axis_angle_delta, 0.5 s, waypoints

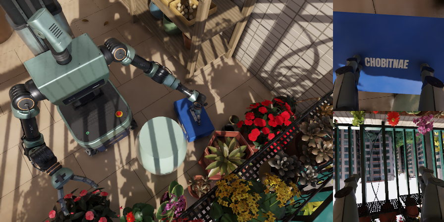R 574 -250 633, 92 14 -37, -15 99 1, 126, tips 0 -75 146, 12 74 147, -12 74 147. L 420 582 137, -2 1 -100, 97 -25 -2, 126, tips 0 80 144, 12 -70 149, -12 -70 149. Camera 827 -22 1633, -33 27 -90, 59 81 3

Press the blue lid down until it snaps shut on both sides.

right position: -0.1 0.0 0.1; rotation: -0.24 -0.74 0.63 0.1; index: 0.0 0.0 0.0; middle: 0.0 0.0 0.0
left position: 0.0 0.1 5.7; rotation: -0.27 -0.88 -0.40 1.4; thumb: 0.0 -0.5 0.2; index: 0.0 -0.4 -0.2; middle: 0.0 -0.4 -0.3
